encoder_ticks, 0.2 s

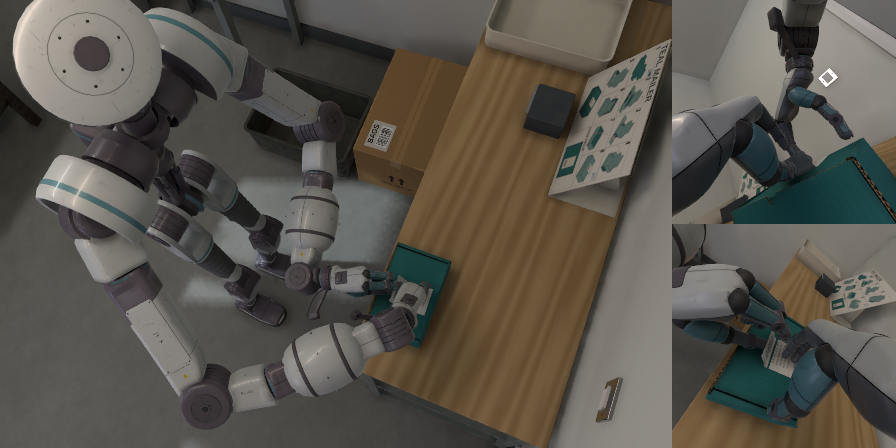R joints 53 34 -56 92 73 -69 -43, 644 -67 880, 4 -9 -99, 9 99 -9, 83, tips 21 6 153, 30 109 155, 5 111 155. L joints 35 19 -80 96 -73 -97 95, 591 -23 901, 86 31 -40, -38 -13 -92, 18, tips 21 -29 153, 24 -79 155, 9 -54 92. Torso joints 562. Base. Camera 783 -402 2535, -23 28 -93, 91 39 -11
2652,2437,1411,3098,2879,1264,1556,83,21,6,153,30,109,155,5,111,155,2451,2260,1134,3145,1218,946,3124,18,21,-29,153,24,-79,155,9,-54,92,562,0,0,2048

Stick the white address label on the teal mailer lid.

2654,2435,1405,3097,2868,1261,1561,84,20,7,153,30,112,155,5,111,155,2451,2260,1134,3148,1218,946,3121,1,21,-38,152,24,-79,155,9,-54,92,562,0,0,2048
